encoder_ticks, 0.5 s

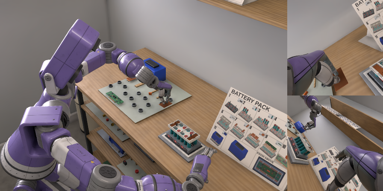R joints 112 54 -110 63 19 47 50, 657 -246 151, 56 48 -68, 21 71 68, 96, tips 15 -12 123, 21 106 124, 4 106 125, -13 107 122. L joints 117 54 -94 113 50 -84 94, 555 229 139, 7 -4 -100, -86 -51 -4, 0, tips 15 -35 125, 16 -52 126, 6 -43 71, -10 -40 64. Torso joints 437. Base. Camera 367 -1087 1105, 4 82 -57, 100 -8 -3
3319,2664,793,2769,2263,2583,2619,96,15,-12,123,21,106,124,4,106,125,-13,107,122,3374,2659,979,3329,2619,1089,3119,0,15,-35,125,16,-52,126,6,-43,71,-10,-40,64,437,0,0,2048

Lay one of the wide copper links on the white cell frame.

3318,2664,793,2769,2263,2584,2619,96,15,-12,123,21,106,124,4,106,125,-13,107,122,3375,2410,994,3183,2622,1029,3198,0,15,-39,124,17,-50,125,6,-43,71,-10,-40,63,437,0,0,2048
